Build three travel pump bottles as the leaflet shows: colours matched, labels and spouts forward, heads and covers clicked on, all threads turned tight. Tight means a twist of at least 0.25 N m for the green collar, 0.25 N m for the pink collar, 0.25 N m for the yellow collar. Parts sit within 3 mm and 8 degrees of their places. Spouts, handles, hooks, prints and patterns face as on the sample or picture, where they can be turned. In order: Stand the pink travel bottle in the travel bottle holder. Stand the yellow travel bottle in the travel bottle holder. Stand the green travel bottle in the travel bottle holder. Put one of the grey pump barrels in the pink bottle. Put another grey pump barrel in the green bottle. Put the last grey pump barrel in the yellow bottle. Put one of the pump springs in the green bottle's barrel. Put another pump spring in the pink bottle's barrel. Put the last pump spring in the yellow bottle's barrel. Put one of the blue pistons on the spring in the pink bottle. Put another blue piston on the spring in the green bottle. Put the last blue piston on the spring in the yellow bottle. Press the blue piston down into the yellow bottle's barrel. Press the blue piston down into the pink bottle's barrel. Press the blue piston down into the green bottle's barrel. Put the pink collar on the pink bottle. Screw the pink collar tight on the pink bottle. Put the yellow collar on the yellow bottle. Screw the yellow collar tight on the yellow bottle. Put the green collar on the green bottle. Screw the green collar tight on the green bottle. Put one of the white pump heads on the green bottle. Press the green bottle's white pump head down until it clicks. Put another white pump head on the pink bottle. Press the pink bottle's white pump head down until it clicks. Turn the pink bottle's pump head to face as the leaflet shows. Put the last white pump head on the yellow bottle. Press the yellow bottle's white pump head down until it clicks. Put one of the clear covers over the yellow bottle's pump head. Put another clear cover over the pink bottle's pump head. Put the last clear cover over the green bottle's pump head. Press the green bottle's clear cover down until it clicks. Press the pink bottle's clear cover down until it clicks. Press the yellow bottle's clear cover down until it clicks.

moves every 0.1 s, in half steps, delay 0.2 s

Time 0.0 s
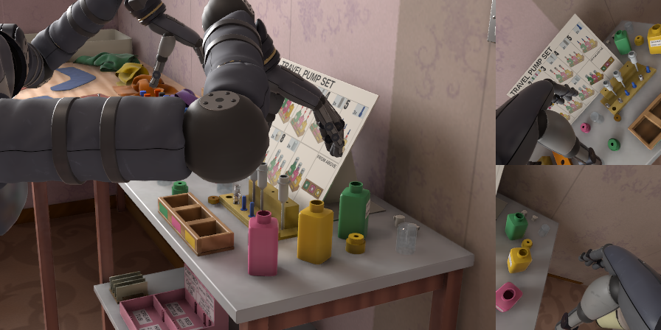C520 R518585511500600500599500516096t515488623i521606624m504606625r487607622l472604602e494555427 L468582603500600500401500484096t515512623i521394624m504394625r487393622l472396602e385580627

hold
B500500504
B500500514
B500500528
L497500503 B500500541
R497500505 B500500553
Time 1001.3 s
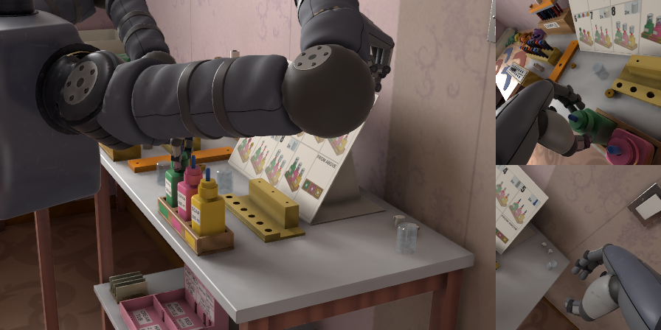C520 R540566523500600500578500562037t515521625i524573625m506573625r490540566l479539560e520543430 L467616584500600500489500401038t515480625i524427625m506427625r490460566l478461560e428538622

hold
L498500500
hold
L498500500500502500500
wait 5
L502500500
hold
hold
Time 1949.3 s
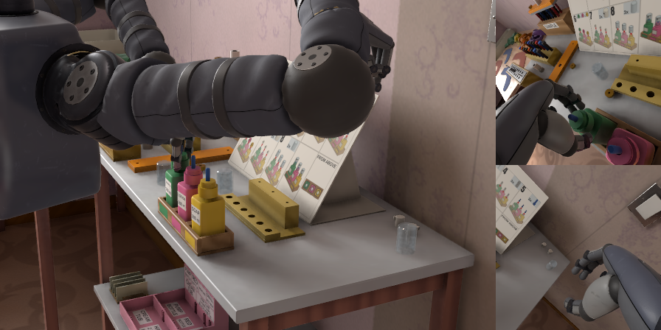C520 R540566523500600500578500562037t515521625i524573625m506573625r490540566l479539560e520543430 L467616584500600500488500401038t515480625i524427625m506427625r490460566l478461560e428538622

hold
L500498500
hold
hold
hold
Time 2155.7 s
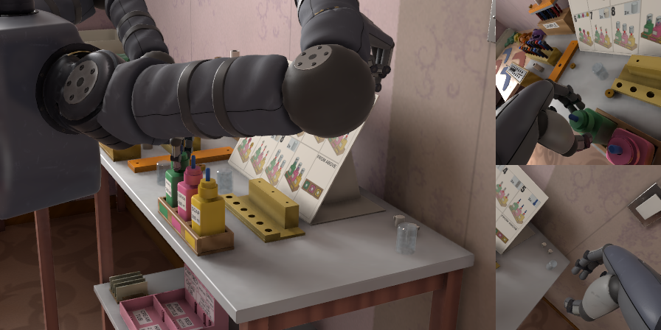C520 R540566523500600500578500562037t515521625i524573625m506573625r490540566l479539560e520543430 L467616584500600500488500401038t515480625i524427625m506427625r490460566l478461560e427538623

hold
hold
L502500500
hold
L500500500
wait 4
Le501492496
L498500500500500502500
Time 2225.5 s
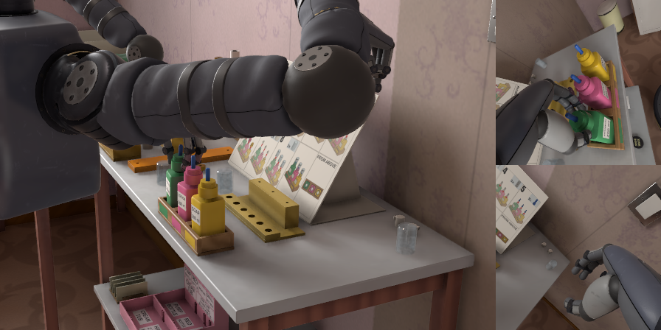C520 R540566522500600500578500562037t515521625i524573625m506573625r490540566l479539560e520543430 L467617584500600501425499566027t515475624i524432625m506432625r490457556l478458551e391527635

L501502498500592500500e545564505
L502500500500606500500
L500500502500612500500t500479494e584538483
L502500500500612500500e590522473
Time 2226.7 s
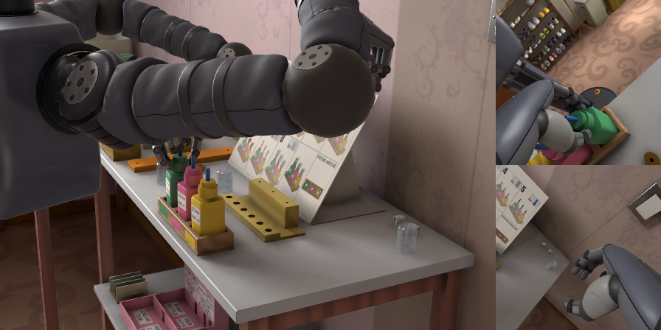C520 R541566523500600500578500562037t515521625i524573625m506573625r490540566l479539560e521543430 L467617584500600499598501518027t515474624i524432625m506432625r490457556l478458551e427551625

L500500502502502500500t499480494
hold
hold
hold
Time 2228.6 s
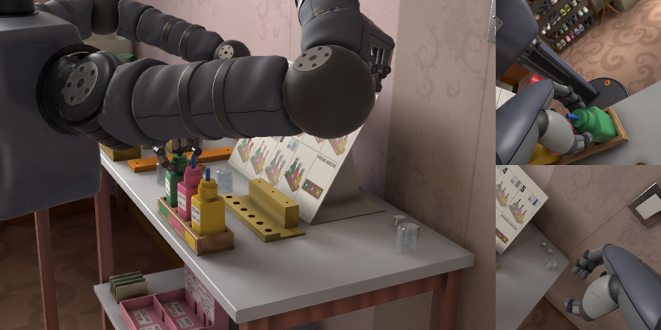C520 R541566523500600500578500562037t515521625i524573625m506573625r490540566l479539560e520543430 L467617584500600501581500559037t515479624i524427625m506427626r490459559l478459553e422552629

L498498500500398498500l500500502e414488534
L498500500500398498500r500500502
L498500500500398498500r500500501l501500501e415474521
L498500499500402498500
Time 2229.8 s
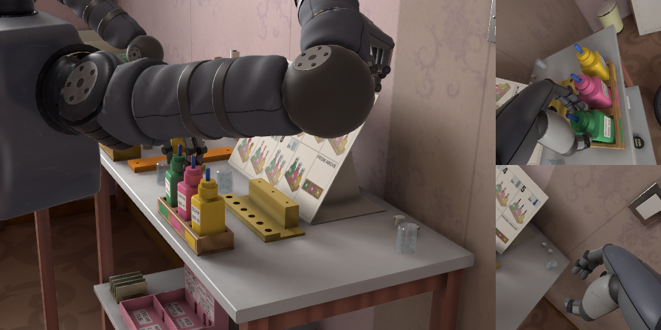C520 R540566523500600500578500562037t515521625i524573625m506573625r490540566l479539560e520543430 L467617584500600501420499560037t515479624i524427625m507427626r490460566l478461559e391527635

L499500496498466500500e483538523
L500502498500446502500e466600554
L501500504502428500500e479612549
L501498506501414498500
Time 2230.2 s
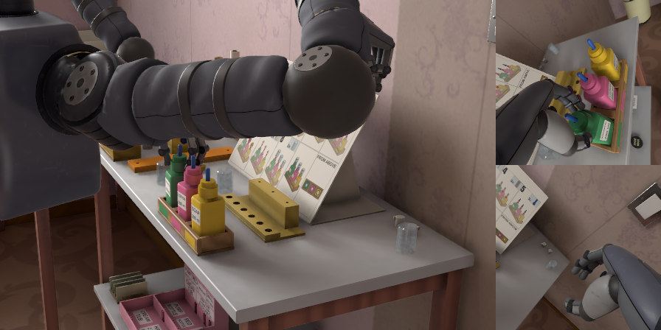C520 R541566522500600500578500562037t515521625i524573625m506573625r490540566l479539560e520543430 L467617583499600500408499540037t515479624i524427625m507427626r490460566l479461560e392523632

L502498501501404498500
L503498497500398500500e590518481
L503500497500398500500
L501500498502420500500
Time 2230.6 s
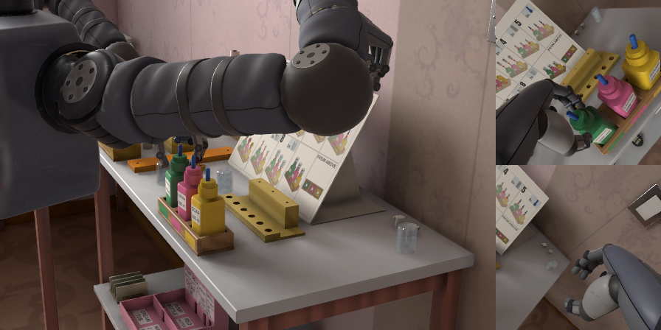C520 R540566523500600500578500562037t515521625i524573625m506573625r490540566l479539560e521543430 L466617585500600500402500480037t515479624i524427625m507427626r490460566l479461560e395540639

L498500500502460501500e548498480
hold
L498500500
hold
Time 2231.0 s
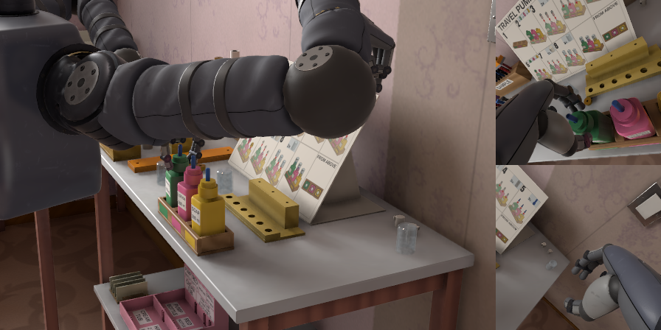C520 R541566522500600500578500562037t515521625i524573625m506573625r490540566l479539560e520543430 L467617584500600500427500432037t515479624i524427625m507427626r490460566l479461560e411542634

Lt500495500i500505500m500506500
L500502500500500500500
Lt500495500i500506500m500506500
Lt500499500i500501500m500502500
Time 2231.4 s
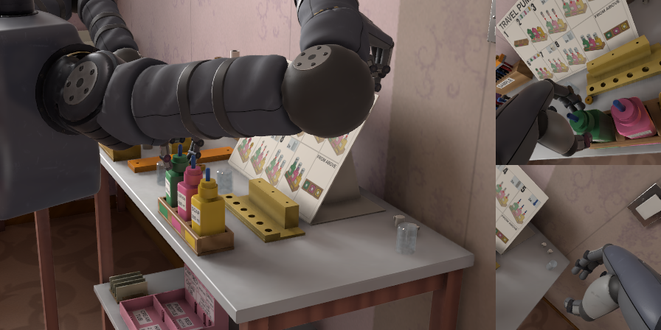C520 R540566523500600500578500562037t515521625i524573625m506573625r490540566l479539560e521543430 L467617584500600500427500431035t515478624i524428626m507428626r490460566l479461560e411542633

Lt502482495i499508497m499509496r500500499l500500499
Lt504465487i497516495m499516493r500500497l500500497
Lt506455478i497522492m499522489
Lt505457479m499521490r500500497l501500497
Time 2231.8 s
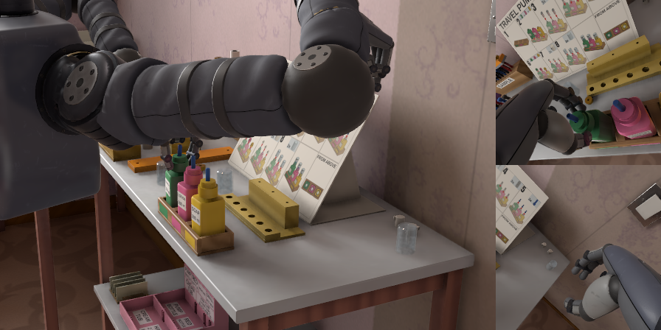C520 R540566523500600500578500562037t515521625i524573625m506573625r490540566l479539560e521543430 L467617584500600500427500431029t515476625i524432625m506432626r490460566l479461559e411542633

L500500500500524500500i497524492m499522490r500500497
L500500500498566500500l501499498e428494526
L498500500498594500500r500500497l500500498
L498502500500604500500e401488525
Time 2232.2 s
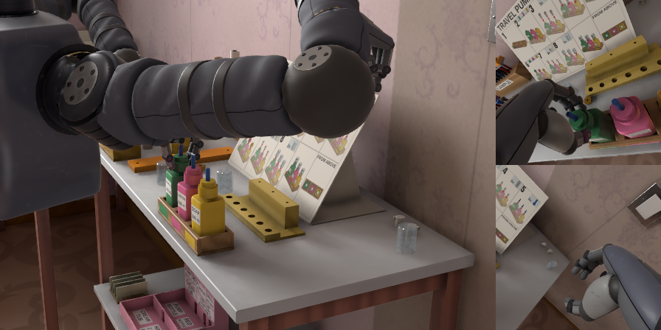C520 R541566522500600500578500562037t515521625i524573625m506573625r490540566l479539560e520543430 L467617584500600500423500436026t516473624i525432625m505432625r490460562l479461556e410542634

L498502500500598500500t504458480r500499497l500500498
L500500500498580500500e454468499
L501502498498566500500e486446487
L500502498498562500500r500499498l500499499
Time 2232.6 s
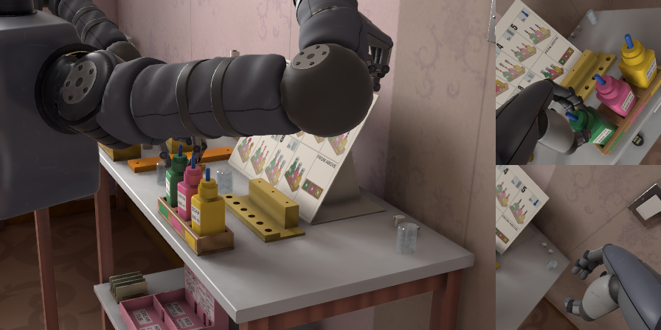C520 R540566523500600500578500562037t515521625i524573625m506573625r490540566l479539560e520543430 L466617584499600501400499502026t516473624i525432625m505432625r490460559l479460553e391539639

L500500500498552500500
L502500501500542498500e507490494
L502502501500540498500i495523491r500498499l500499499e490542519
L500502500500542500500e485574529
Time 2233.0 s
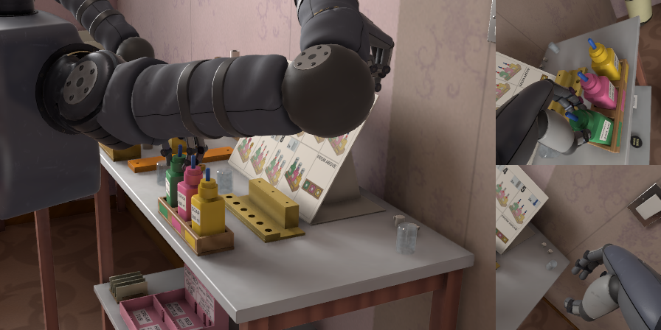C520 R540566523500600500578500562037t515521625i524573625m506573625r490540566l479539560e520543430 L467617584499600500411499546026t515473624i525433625m505432625r490459557l478459552e390527635

L500502500500544500500e490582525
L500502500500562500500e500602523
L500502500500580500500e517610516
L500502500500594500500
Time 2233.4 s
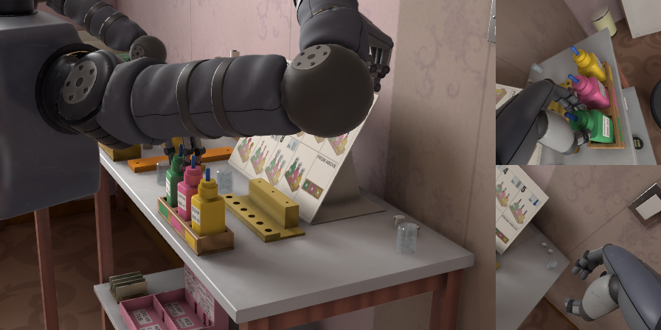C520 R540566523500600500578500562037t515521625i524573625m506573625r490540566l479539560e520543430 L467617584500600500429500570026t516473624i523432625m505433625r490457556l478458551e388539639

L500502500500602500500
L500500498498580500500e561518487
L500500498498538500500t502458480i498524491
hold
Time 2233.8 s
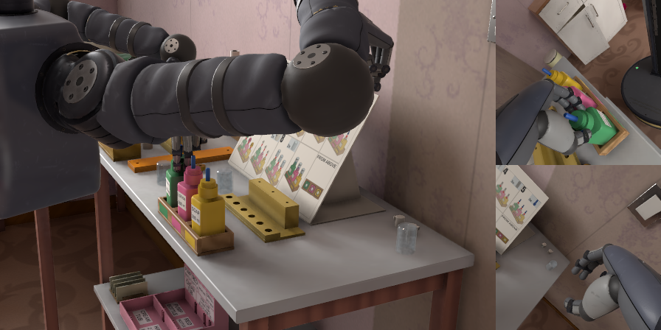C520 R540566523500600500578500562037t515521625i524573625m506573625r490540566l479539560e520543430 L467618584500600500487500599026t516473624i523432625m505433625r490457556l478458551e397556640

hold
hold
hold
L502500500500508500500
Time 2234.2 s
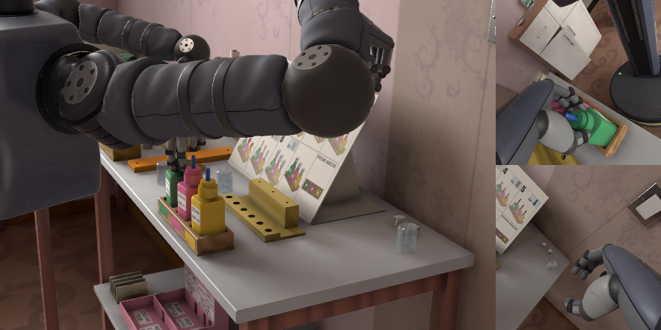C520 R540566523500600500578500562037t515521625i524573625m506573625r490540566l479539560e520543430 L467618584500600499503501600026t514473624i525433625m505432625r490457556l478458551e400556639

L500502500502546500500
L500502500500578500500
L501500498500560500500
L501500498500524500500
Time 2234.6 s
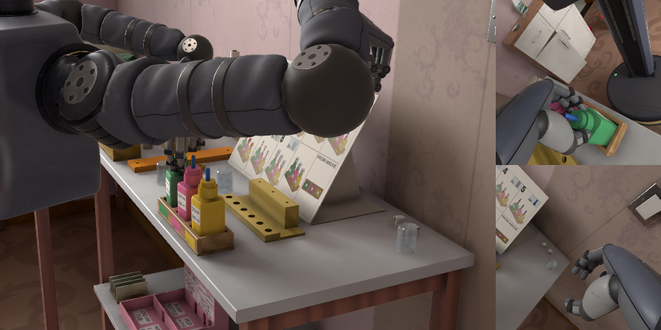C520 R540566523500600500578500562037t515521625i524573625m506573625r490540566l479539560e520543430 L467618584500600500517500599026t514473624i525433625m505432625r490457556l478458551e404557638

hold
hold
hold
hold
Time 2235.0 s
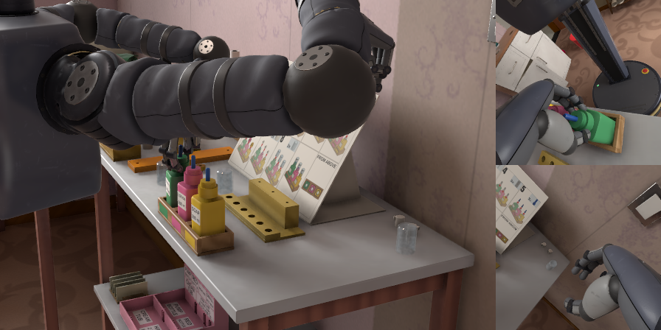C520 R540566523500600500578500562037t515521625i524573625m506573625r490540566l479539560e520543430 L467618584500600500543500590026t514473624i525433625m505432625r490457556l478458551e410559636

L500500500500546500500e537492482
L500500500500584500500
L501500498500564502500
L501500498500524502500
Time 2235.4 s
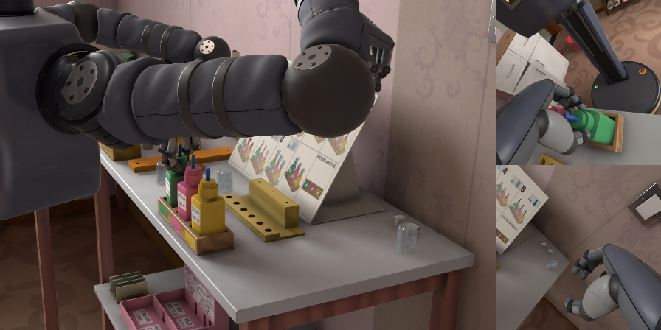C520 R540566523500600500578500562037t515521625i524573625m506573625r490540566l479539560e520543430 L467618584501600500554500584026t514473624i525433625m505432625r490457556l478458551e413558635

hold
hold
L500500498500512500500
L500500498500524500500
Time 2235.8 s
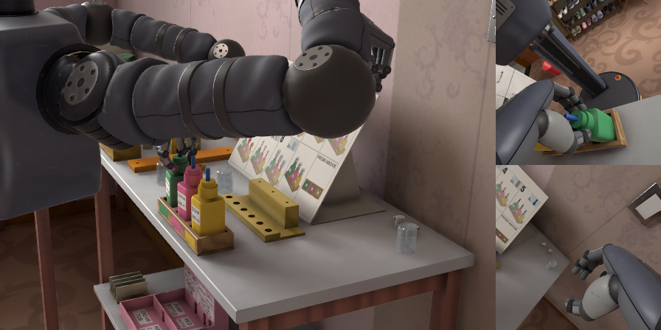C520 R540566523500600500578500562037t515521625i524573625m506573625r490540566l479539560e520543430 L467618584500600500575500566026t515473624i525433625m505433625r490457556l478458551e419558631

L500500498500518500500i495524491
hold
hold
L500500498500522500500e516494490
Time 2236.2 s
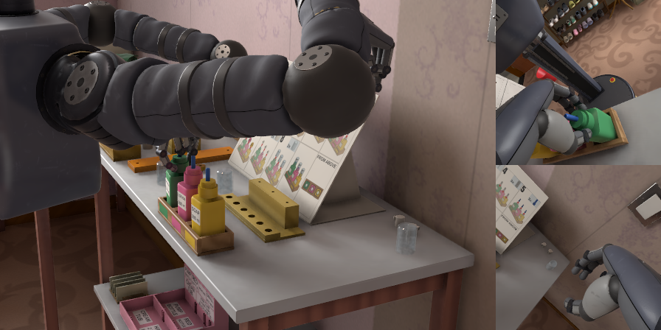C520 R541566523500600500578500562037t515521625i524573625m506573625r490540566l479539560e520543430 L467618584500600500581500558026t516473624i524432625m505433625r490457556l478458551e421558630

L501500498500538500500
L501500498500528500500
Lt498458480
hold
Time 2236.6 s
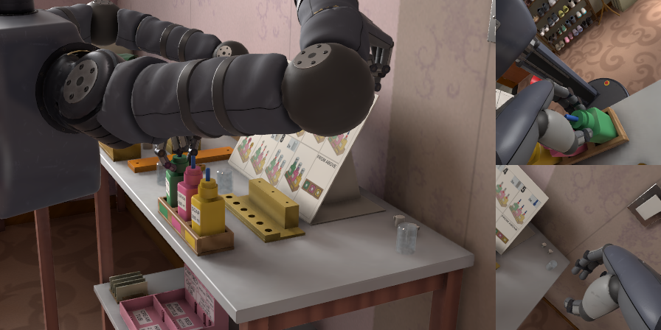C520 R540566523500600500578500562037t515521625i524573625m506573625r490540566l479539560e520543430 L467618584500600500589500546026t519474624i522432625m504434625r490457556l478458551e424557628

Lt495458480
L500500500500504500500
L500500500500514500500
L500500498500522500500t495458480
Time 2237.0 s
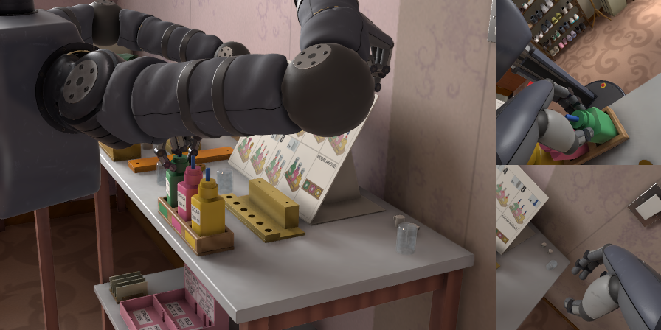C520 R540566523500600500578500562037t515521625i524573625m506573625r490540566l479539560e520543430 L467618584500600500590500543026t519474624i522432625m504434625r490457556l478458551e425558628

L500500498500518500500
Lt493458480
hold
hold
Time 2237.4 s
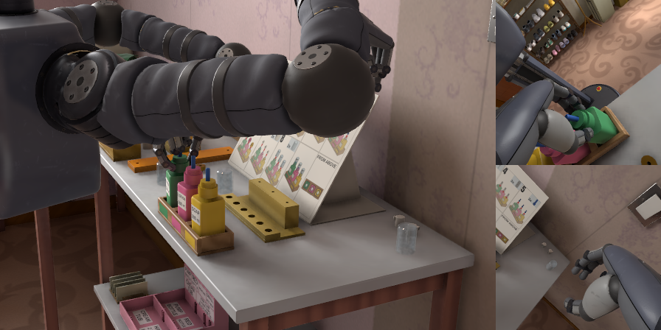C520 R540566523500600500578500562037t515521625i524573625m506573625r490540566l479539560e520543430 L467618584500600500594500533026t519474624i522432625m504434625r490457556l478458551e426558627

L500500498500510500500t492458479e507482494
L500500498500518500500e514468488
hold
hold
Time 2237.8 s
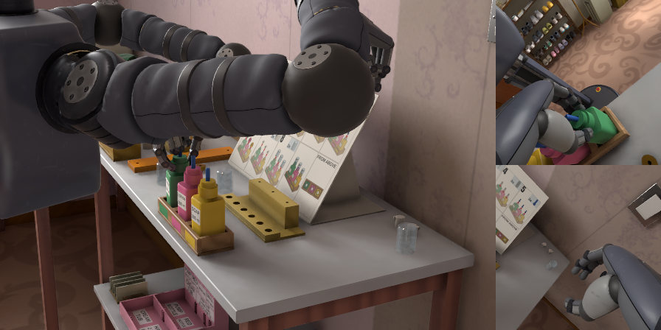C520 R540566523500600500578500562037t515521625i524573625m506573625r490540566l479539560e520543430 L467618584500600500595500530026t519474624i522432625m504434625r490457556l478458551e427556627

hold
L500500500500474500500t491460481i499522492m502518491e491498506
L500500500500446500500t488467486i500518494m502514494
L500500500500434500500t490475491i500514496m502511496
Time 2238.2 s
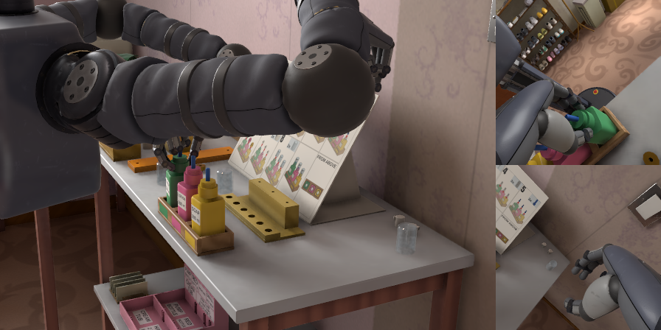C520 R540566523500600500578500562037t515521625i524573625m506573625r490540566l479539560e520543430 L467618584500600500597500526025t518474624i522432625m504434625r490457556l478458551e427554626

L500500500500438500500t494481494i499511497m501509497e459506527
L501500498500460500500t500484496i498509498m500508497
Lt504487497i498507498m500508497
L503500497500498498500t506488498i498506499m499507498
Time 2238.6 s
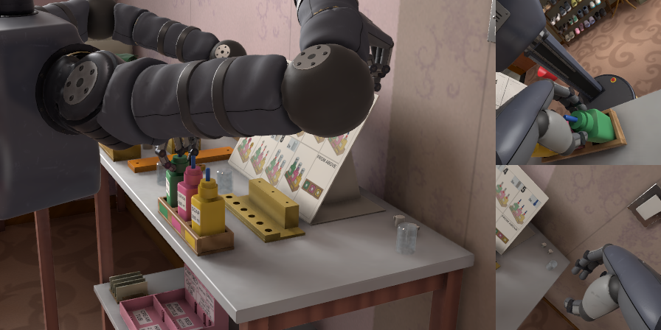C520 R540566523500600500578500562037t515521625i524573625m506573625r490540566l479539560e521543430 L467618585499600500576500564027t508474624i525433625m507431626r490457556l478458551e420554630

Lt506488498i498505499
Lt505489498i498505499
Lt504489498m500506499
Lt503489498i499505499m500505499
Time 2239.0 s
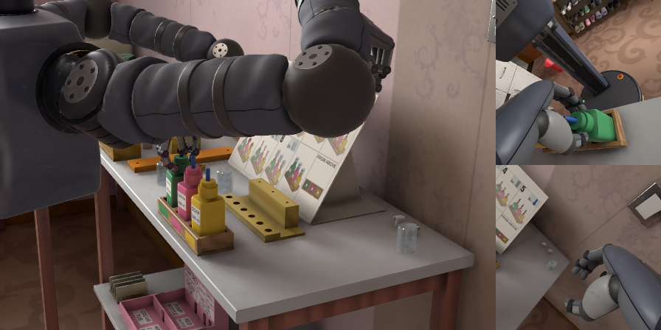C520 R541566522500600500578500562037t515521625i524573625m506573625r490540566l479539560e520543430 L467618584500600500572500569028t510476624i524433625m507432625r490457556l478458551e419555631

Lt503490498
Lt502492499i499504499m500503499
Lt500497500i500501500m500501500
Lt500501500i500499500m500499500
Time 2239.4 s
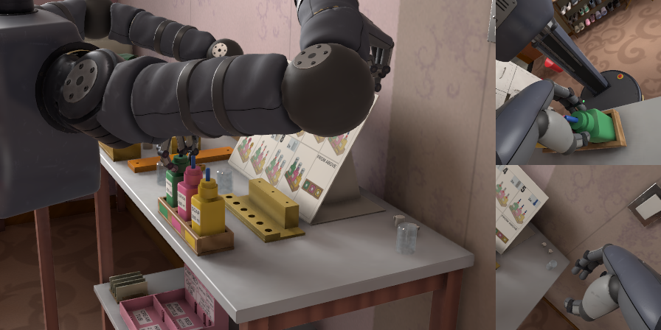C520 R540566522500600500578500562037t515521625i524573625m506573625r490540566l479539560e520543430 L467618584500600500572500569029t512476624i524433626m507432626r490457556l478458551e419555631

Lt500502500i500498500m500498500
Lt500503500i500497500m500497500
Lt500504500i500496500m500496500
Lm500496500r500501501l500501501
Lt502501500r500501502
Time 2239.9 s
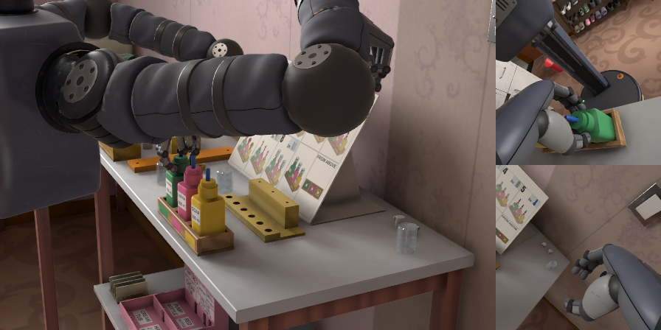C520 R540566523500600500578500562037t515521625i524573625m506573625r490540566l479539560e520543430 L467618584500600500572500569035t512479625i524429626m507429626r490457556l478458551e419555631

Lt503499500m500500499r500502506l501502505
Lr500501504l501501503
Ll501501505
Lr500502503l500501504
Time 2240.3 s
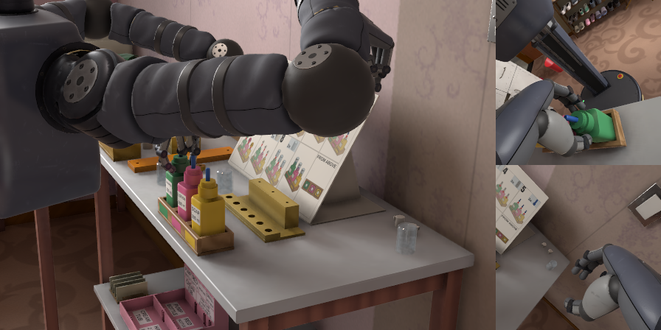C520 R540566523500600500578500562037t515521625i524573625m506573625r490540566l479539560e520543430 L467618584500600500572500569039t513481625i524427626m507426626r490458558l478460553e419555631

L498496500r500502504l500501504
L498478500
L500458500e498472499
L500442500500498500500r500499501
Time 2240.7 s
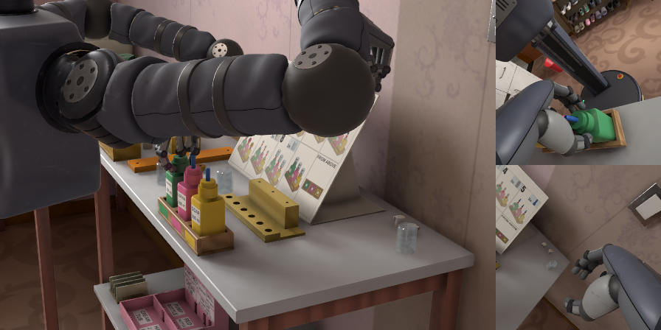C520 R540566523500600500578500562037t515521625i524573625m506573625r490540566l479539560e520543430 L467617584500600500572500569038t514480625i524427626m507427625r490461564l478461559e419554632

L500436506500494500500
L502442531500474500500r500499501
L503456555500450500500e446480524
L501472570500438500500e435484527
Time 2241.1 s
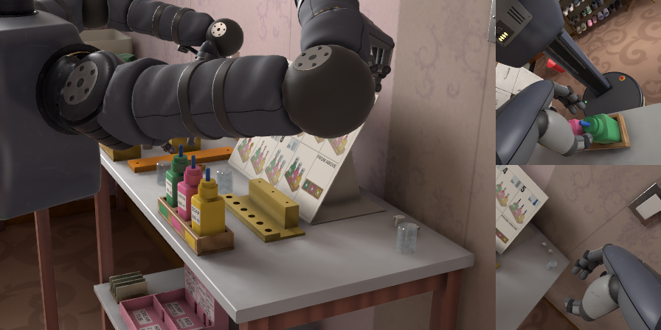C520 R541566522500600500578500562037t515521625i524573625m506573625r490540566l479539560e520543430 L467606585500600500571500571038t514480625i524427626m507427625r491460565l478461559e417549632

L501486576500436500500e432492525
L503496576500434500500e434502523
L504502575500434500500e437506520
L504508575500434500500e436506516
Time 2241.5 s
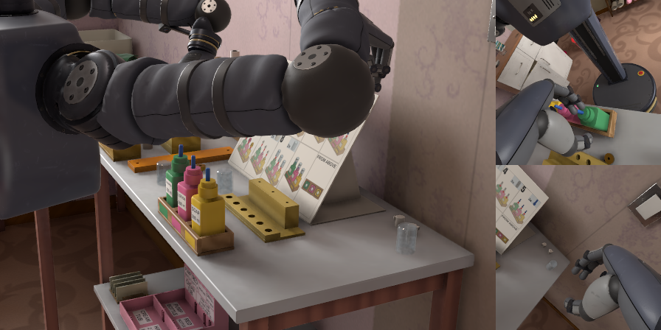C520 R540566523500600500578500562037t515521625i524573625m506573625r490540566l479539560e520543430 L467599599500600500536500593038t514480625i524427626m507427625r491460566l478461559e404545637

L504512575500434498500e441504513
L505514577501434498500
L507516579502436500500
L509520576500436500500
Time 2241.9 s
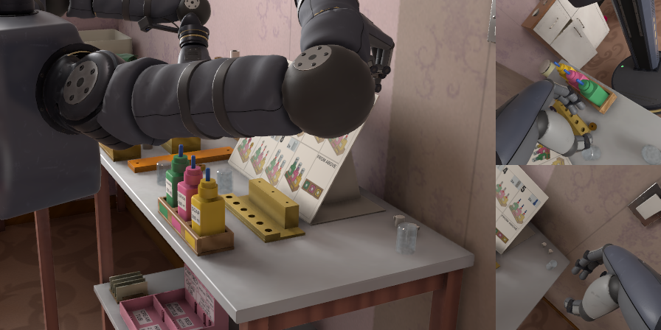C520 R540566523500600500578500562037t515521625i524573625m506573625r490540566l479539560e520543430 L469601615500600500487500599038t514480625i524427626m507427625r491460566l478461559e391547640

L511522576500434498500e462504503
L512524580501434498500e468500502
L512524580501436498500e471502501
L516528579501436498500e482502501
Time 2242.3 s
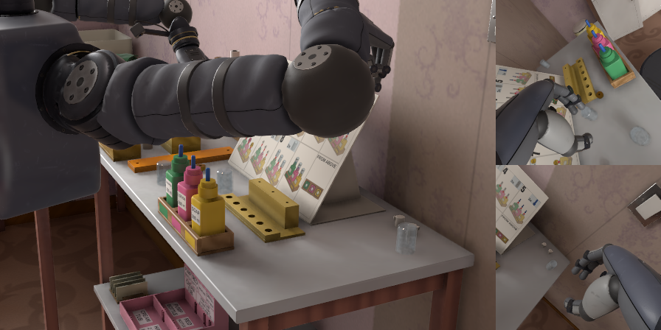C520 R540566523500600500578500562037t515521625i524573625m506573625r490540566l479539560e520543430 L471606634501600500436500577038t514480625i524427626m507427625r491460566l478461559e380548642

L520532580500434500500
L524534580500434500500
L529536581501434498500
L535542582501436498500e532496498
